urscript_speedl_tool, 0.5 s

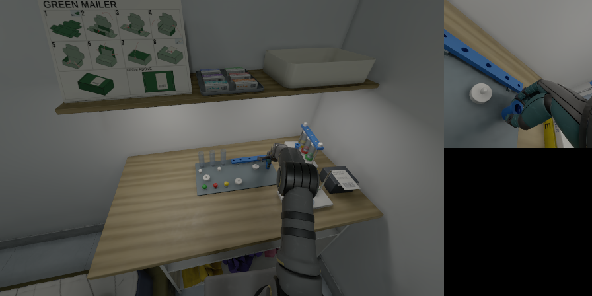R 252 666 658, 0 100 0, 18 0 98, 17, tips 13 23 105, 18 53 106, 4 53 106. Base. Camera 710, 0 64 77, 100 0 0

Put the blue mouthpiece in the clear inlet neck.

speedl(in_tool([-0.140, -0.146, -0.056, -0.01, 0.00, 0.32]), a=5)
rq_move(248)
set_thumb([0.000, 0.006, -0.002])
set_index([-0.001, -0.004, -0.001])
set_middle([-0.001, -0.004, -0.001])
set_base([0.000, 0.000, 0.000])
